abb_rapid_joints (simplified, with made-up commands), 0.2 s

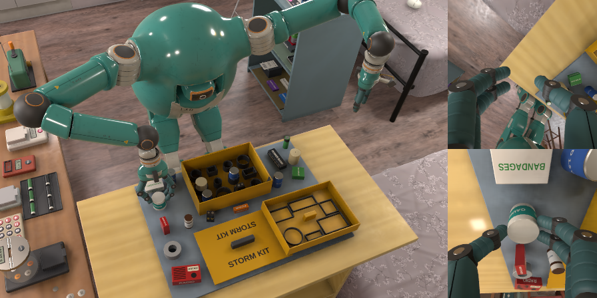R joints 116 88 -98 138 72 -67 -9, 419 -239 756, 21 0 -98, 1 100 0, 37, tips 0 -27 145, 12 27 146, -12 26 147. L joints 112 115 -71 109 -71 95 -28, 414 458 929, 0 0 -100, 64 -77 0, 32, tips 0 25 146, 12 -24 147, -12 -24 147. Torso joints 335. Base. Camera 1184 -361 1893, -59 26 -76, 37 93 3
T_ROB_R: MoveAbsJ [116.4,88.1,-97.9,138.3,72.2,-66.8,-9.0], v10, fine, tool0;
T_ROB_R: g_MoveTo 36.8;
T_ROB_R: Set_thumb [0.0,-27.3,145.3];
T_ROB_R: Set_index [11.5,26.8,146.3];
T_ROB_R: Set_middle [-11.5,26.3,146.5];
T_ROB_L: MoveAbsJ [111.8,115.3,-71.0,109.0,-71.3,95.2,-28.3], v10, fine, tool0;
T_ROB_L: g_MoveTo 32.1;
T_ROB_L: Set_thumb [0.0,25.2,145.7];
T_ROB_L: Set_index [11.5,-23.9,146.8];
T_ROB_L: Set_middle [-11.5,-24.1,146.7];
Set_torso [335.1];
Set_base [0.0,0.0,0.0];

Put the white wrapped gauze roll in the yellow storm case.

T_ROB_R: MoveAbsJ [116.5,88.1,-97.8,138.3,72.3,-66.8,-9.1], v10, fine, tool0;
T_ROB_R: g_MoveTo 21.0;
T_ROB_R: Set_thumb [0.0,-18.8,143.3];
T_ROB_R: Set_index [11.5,20.4,145.3];
T_ROB_R: Set_middle [-11.5,19.7,145.2];
T_ROB_L: Set_index [11.5,-23.8,146.7];
T_ROB_L: Set_middle [-11.5,-24.2,146.7];
